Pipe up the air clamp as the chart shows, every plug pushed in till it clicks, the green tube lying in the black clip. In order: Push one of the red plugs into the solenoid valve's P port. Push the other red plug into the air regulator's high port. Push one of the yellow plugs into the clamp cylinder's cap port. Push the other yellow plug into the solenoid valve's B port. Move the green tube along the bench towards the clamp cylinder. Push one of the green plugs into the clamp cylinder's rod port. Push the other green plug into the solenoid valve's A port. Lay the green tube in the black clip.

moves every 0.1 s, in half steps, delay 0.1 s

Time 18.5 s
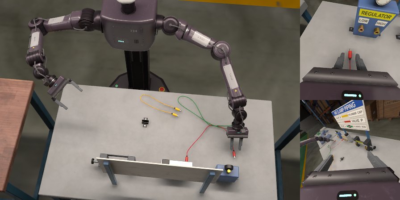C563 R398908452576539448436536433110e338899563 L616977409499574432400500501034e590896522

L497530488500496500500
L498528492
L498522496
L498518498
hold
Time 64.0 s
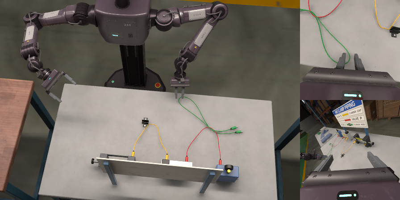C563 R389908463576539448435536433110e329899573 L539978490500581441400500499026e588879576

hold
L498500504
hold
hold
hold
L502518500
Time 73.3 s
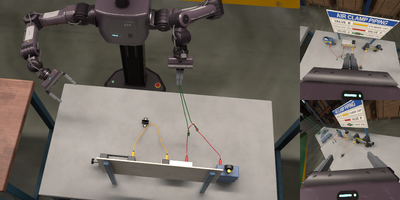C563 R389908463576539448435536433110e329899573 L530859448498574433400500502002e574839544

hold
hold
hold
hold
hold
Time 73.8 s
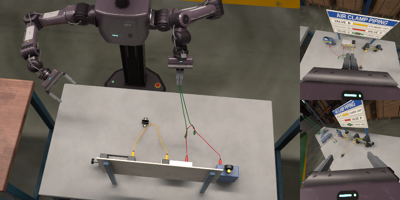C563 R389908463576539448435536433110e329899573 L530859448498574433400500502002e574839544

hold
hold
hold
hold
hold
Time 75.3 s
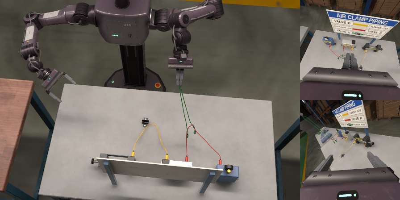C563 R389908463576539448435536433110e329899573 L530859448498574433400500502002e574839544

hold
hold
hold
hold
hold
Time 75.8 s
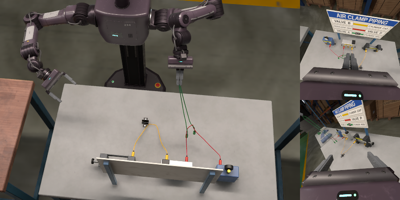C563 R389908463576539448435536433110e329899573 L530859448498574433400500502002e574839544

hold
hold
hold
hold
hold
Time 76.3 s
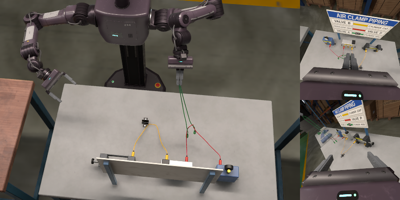C563 R389908463576539448435536433110e329899573 L530859448498574433400500502002e574839544

hold
hold
hold
hold
hold
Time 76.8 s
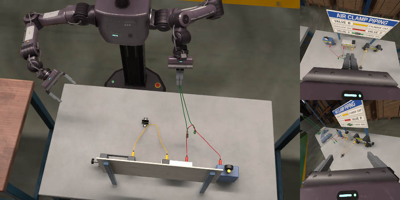C563 R389908463576539448435536433110e329899573 L530859448498574433400500502002e574839544

hold
hold
hold
hold
hold
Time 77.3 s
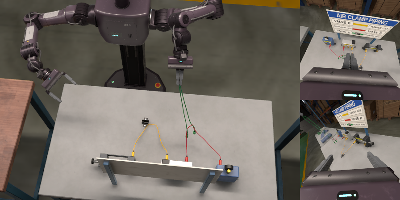C563 R389908463576539448435536433110e329899573 L530859448498574433400500502002e574839544

hold
hold
hold
hold
L484516507500504500500
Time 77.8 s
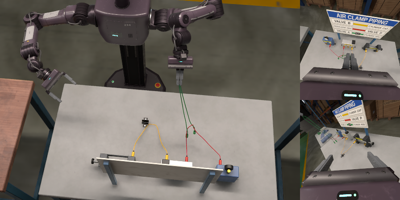C563 R389908463576539448435536433110e329899573 L530859448498574433400500502002e574839544

L463534513502510500500
L451544516504514500500
L445550516504516500500
L443552518504518500500e505518478
L443552518502518500500
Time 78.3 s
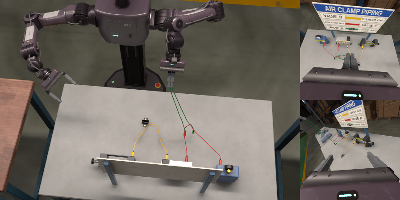C563 R389908463576539448435536433110e329899573 L518870451491576436401500513002e575842543

L445554518502516500500
L445554518504516500500
L447554518504516500500
L449556518504516500500
L453558520504516498500
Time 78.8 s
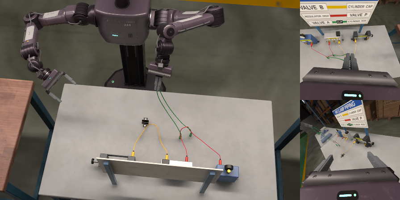C563 R389908463576539448435536433110e329899573 L503885455482578440404500528002e575845538

L455560520504516498500
L457562520504516500500
L459562520502514500500
L461562520502514498500
L463564521504514498500
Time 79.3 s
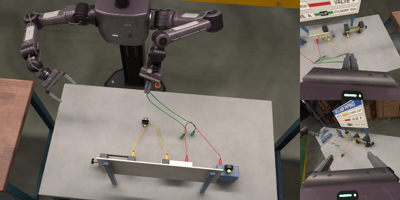C563 R389908463576539448435536433110e329899573 L490902460475580446409500542002e574847532

L465564521504514500500
L467566523502516500500
L467566523502516498500
L469566523502514498500
L471566523502514500500
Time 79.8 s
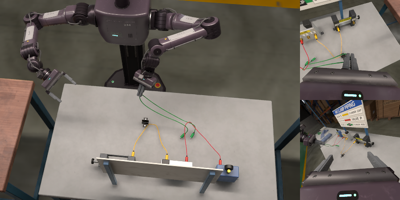C563 R389908463576539448435536433110e329899573 L480921465470583452416501554002e570849524

L473566523502514500500
L477566525502514500500
L479564525502514500500e485516473
L483562525500512500500e487524473
L485560525500512500500e499544474
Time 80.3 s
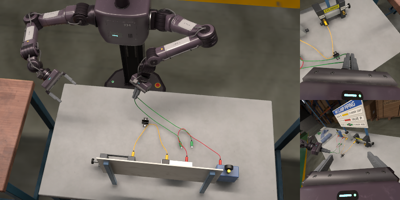C563 R389908463576539448435536433110e329900573 L473940471464584458424500565002e566854515

L487560525500512502500
L489562526500512502500e499550480
L491562528500512500500e503554484
L491560528500512500500
L491560526500512502500
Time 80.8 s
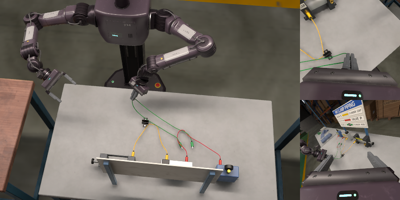C563 R389908463576539448435536433110e329900573 L469958478460584463432500573002e566867509

L491562526498512502500e504558494
L491562528498512502500e502558492
L493560526500512502500e502552498
L495550522500510500500e502548500
L495538518500508500500e500534498
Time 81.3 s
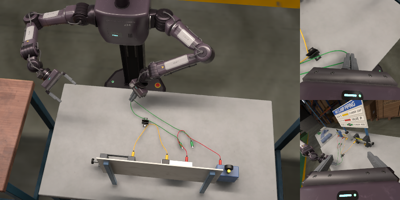C563 R389908463576539448435536433110e329899573 L466975484455583467441500581002e566881507

L498520512
hold
hold
hold
L492500510500496500500
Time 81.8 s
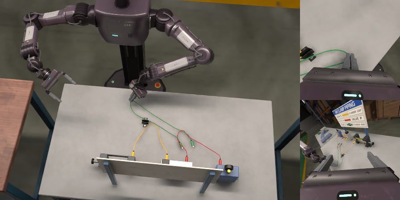C563 R389908463576539448435536433110e329899573 L465979486454583468443500582002e566886507

L481500519500494500500
L479498523500492500500
L479498521498492502500
L479498521498492502500
L479498521500492500500
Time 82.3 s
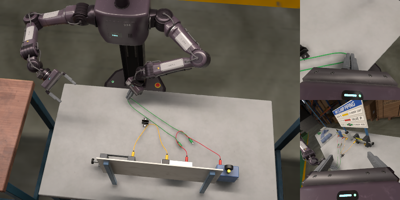C563 R389908463576539448435536433110e329899573 L460979491456583465438500578002e561888503

L479498521500492500500
L479500523500492500500
L479500523500492500500
L479498521500492500500
L479498521500492500500
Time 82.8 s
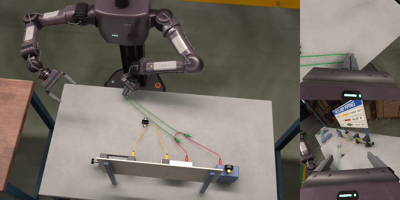C563 R389908463576539448435536433110e329899573 L454979496459583462432500573002e552892498

L479498521500494500500
L479500521500494500500
L483500519500494500500
L492498512500496500500
hold
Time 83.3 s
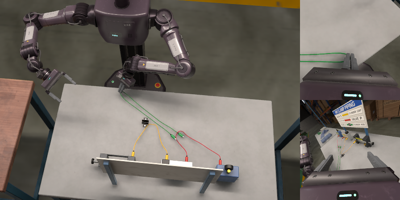C563 R389908463576539448435536433110e329899573 L448979501462583459427500569002e541898494

hold
hold
L502500502
hold
L500500504500498500500
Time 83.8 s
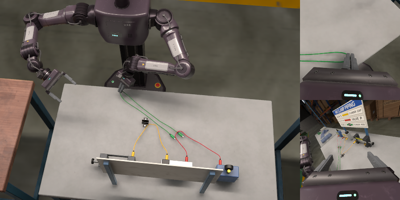C563 R389908463576539448435536433110e329899573 L448979501462583459427500569002e541898494

L494500506502494500500e478506493
L486500505502490500500
L482500505500488500500
L480500507500486498500
L482500507502486498500
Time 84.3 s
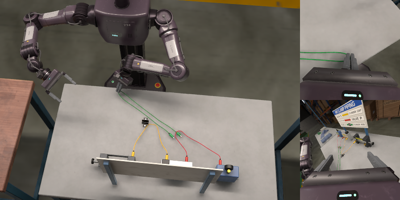C563 R389908463576539448435536433110e329899573 L445979502465584457422500563002e535902492

L482500507502486500500
L482502507500486500500
L482502509500486498500e438514495
L482504507500486498500e436500493
L482506507500486498500e438496495
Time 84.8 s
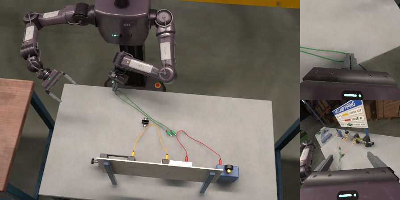C563 R389908463576539448435536433110e329899573 L439980504472585454414500552002e519909492

L484512507500486500500e444494500
L486516507500488500500e450486498
L486520507500488500500e450482498
L488520508500490500500e458484498
L494512504500494500500e478490499
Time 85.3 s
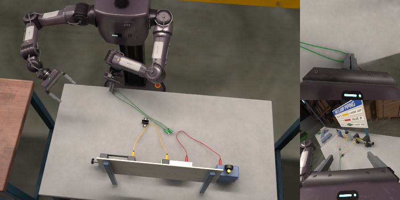C563 R389908463576539448435536433110e329899573 L434985505478585451409500541002e503907492

hold
L502498502
hold
hold
L502498502500500500524
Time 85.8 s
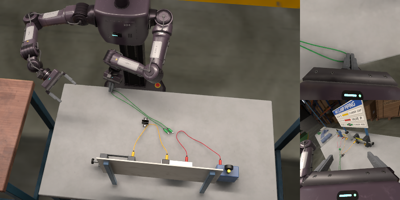C563 R389908463576539448435536433110e329899573 L433986505479585451408500539002e500906492

hold
hold
hold
hold
hold
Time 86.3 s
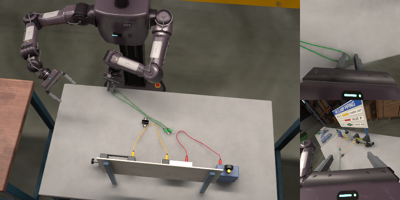C563 R389908463576539448435536433110e329899573 L433986505479585451408500539026e500906492

hold
L500484498500496502500e482466493
L502462492498488502489e452420490
L511444482496480500500e438382493
L523432471496472500500e452374500
L544444460496468500500e482384505
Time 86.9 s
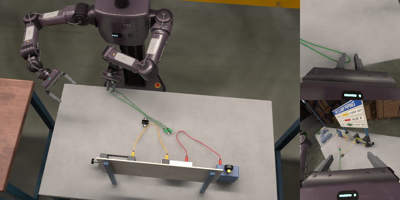C563 R389908463576539448435536433110e329899573 L434978503483584448405500531022e491890491

L568468449496468500500e504400506
L584486441496468498500e512414508
L589494440496468498500e512424512
L586496441494470500500e522446507
L586496442494470500500e538474498
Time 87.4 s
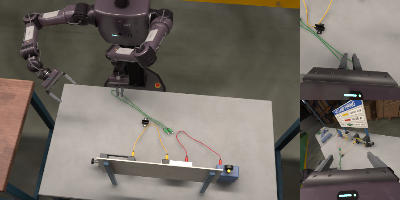C563 R389908463576539448435536433110e329899573 L452970488500582442400501501015e491863493

L586496442496468498500
L588496442496468498500
L588498442494470500500
L588498444494470500500
L586498443496470498500
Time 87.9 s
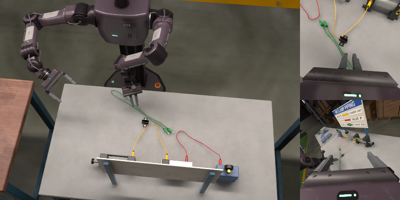C563 R389908463576539448435536433110e329900573 L476970471518579441404501472015e505858491

L586502445496468498500
L586508445494468498500
L586514445494468498500
L582522447494470498500
L576526453496472498500e540540494
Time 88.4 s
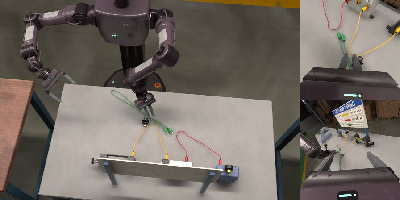C563 R389908463576539448435536433110e329900573 L500971455537576446417500444015e519860490

L562524462496478498500e538546494
L545518476498484498500
L525510487498490500500
L508502496
hold
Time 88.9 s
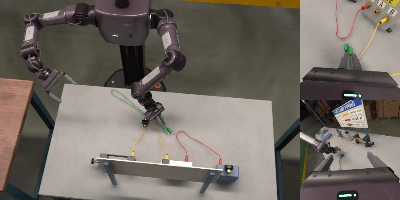C563 R389908462576539448435536433110e329900573 L514977445548574452429500429015e526869489

hold
L502502502
L500514498
L498528494500498500500e492534494
L498528494e496540494
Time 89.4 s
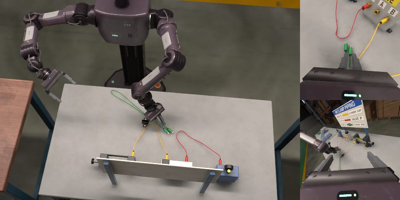C563 R389908463576539448435536433110e329900573 L514979445548574452429500429015e526870488

L500524498e502534496
L502520500
L502516502500500500519
L502510502
hold
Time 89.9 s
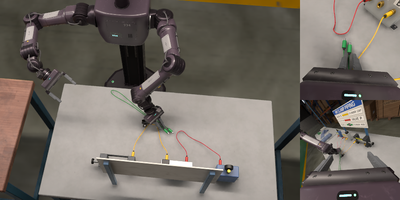C563 R389908463576539448435536433110e329900573 L514985444549574453430500428015e526877488

hold
hold
hold
L504498502
L512498506
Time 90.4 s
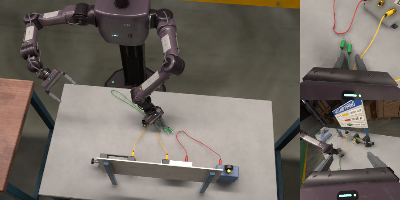C563 R389908463576539448435536433110e329900573 L514986444549574453430500428034e526878488

L518498509e522508503
L522498501e530512505
L522500491e524512503
L519500485e520510505
L517500485e516508505
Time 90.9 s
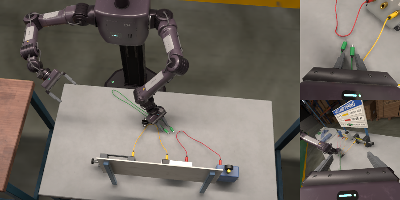C563 R389908463576539448435536433110e329900573 L518986443549574453430500429034e531879489

L512500492
hold
hold
hold
L498500496
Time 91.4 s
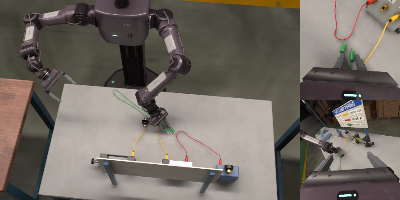C563 R389908463576539448435536433110e329900573 L520986441549574453430500428034e534880489

L496502494500502500466e502514498
L496502496
hold
hold
hold
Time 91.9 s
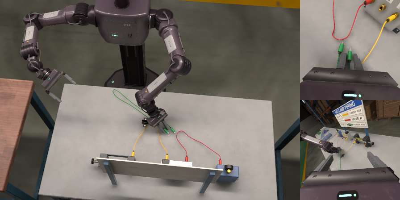C563 R389908463576539448435536433110e329900573 L518986440548573452429500429014e534881489

hold
hold
hold
hold
L502476504
L500448504
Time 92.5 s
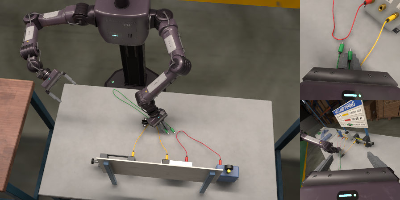C563 R389908463576539448435536433110e329900573 L519986440548574453429501429013e534881489

L494420502
L488404502
L470402497500506500500e498442508
L450414490500516500500e474432505
L425438483500524500500e458448500
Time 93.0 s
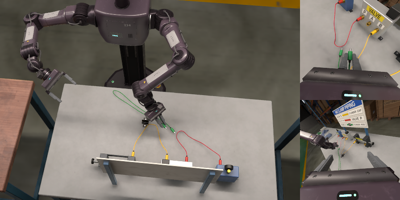C563 R389908463576539448436536433110e329900573 L513962439546574451427500432013e537869491

L405462480500530500500e450476494
L397480478500534500500e452492492
L395490476498536502500e454498492
L393498478498538502500e458506492
L395504480500538500500e462518490
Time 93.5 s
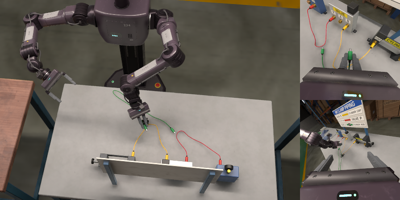C563 R389908463576539448435536433110e329900573 L486955433529574439410500457013e525861490

L395510482500538500500e460522490
L397518484500536502500e456516494
L396526488500536502500
L398532488500536502500
L405536482498532502500
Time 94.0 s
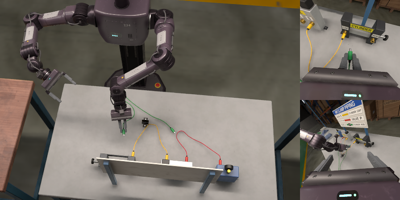C563 R389908463576539448435536433110e329900573 L456960428506574433400501491013e513865489

L417542473498528502500
L435544465500520500500
L454542460500512500500
L474534463
L487524469500502502500e482544499
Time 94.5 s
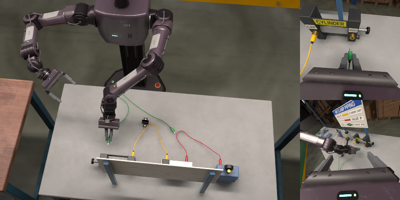C563 R389908462576539448435536433110e329900573 L436972418493574433401501511013e500876488

L497512484e494532498
hold
hold
hold
hold
hold
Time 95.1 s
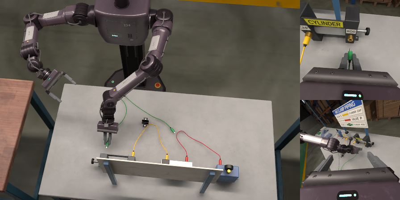C563 R389908463576539448435536433110e329900573 L435974415492574433401500511013e498881488

L503498486500498500500
L503496472e490524502
Re498494498 L501496470500498500500e490530504
L501498474
L501496478
